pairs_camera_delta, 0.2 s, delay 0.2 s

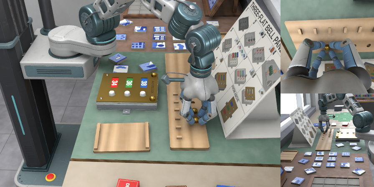R 173 69 1065, 3 80 59, 75 -41 52, 24, tips 0 -22 158, 22 0 157, 0 21 157, -22 0 157. Base. Camera 725, -3 -80 -59

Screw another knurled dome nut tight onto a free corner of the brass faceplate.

position x=-2 y=+14 z=-12 rotation rx=-0.1 ry=+0.0 rz=+0.0 grip=+1 thumb thumb_x=+0 thumb_y=+0 thumb_z=+0 index index_x=+1 index_y=+0 index_z=+0 middle middle_x=+0 middle_y=+0 middle_z=+0 ring ring_x=-1 ring_y=+0 ring_z=+0 | base forward=+0 left=+0 turn_left=+0.0
